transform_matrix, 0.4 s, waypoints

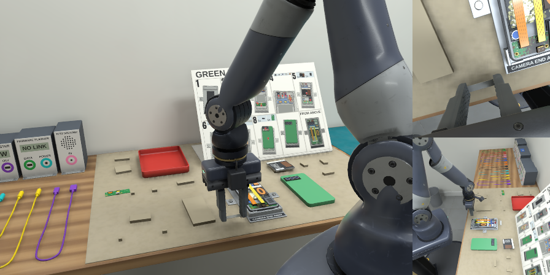R 347 38 33, -2 -4 -100, -45 -89 4, 34. Base. Camera -87 488 427, 71 -62 -34, -67 -74 -3
matrix: 0.891 -0.454 -0.018 0.347 -0.455 -0.890 -0.036 0.038 0.000 0.040 -0.999 0.033; gripper: 0.034
base: 0.000 0.000 0.000

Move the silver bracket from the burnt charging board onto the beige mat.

matrix: 0.890 -0.456 -0.016 0.347 -0.456 -0.890 -0.028 0.041 -0.001 0.033 -0.999 0.014; gripper: 0.000
